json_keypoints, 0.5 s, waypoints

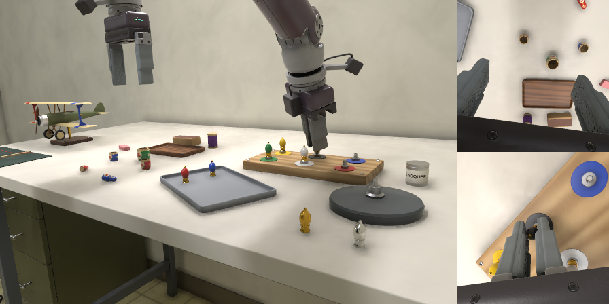R 709 -59 51, 38 7 -92, -44 -87 -24, 13. L 485 234 188, 0 0 -100, 0 100 0, 94. Camera 103 -427 188, 68 70 -21, 71 -71 -4
{"right": {"points": [664.4, -67.2, 161.6, 716.6, -44.6, 54.7, 702.3, -72.9, 46.8]}, "left": {"points": [485.3, 234.5, 308.3, 485.0, 291.4, 188.3, 485.0, 177.4, 188.3]}}

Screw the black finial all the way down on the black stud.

{"right": {"points": [664.2, -67.8, 161.6, 718.5, -60.4, 54.3, 700.1, -57.4, 47.1]}, "left": {"points": [484.8, 234.2, 308.5, 484.7, 291.2, 188.5, 484.7, 177.2, 188.5]}}
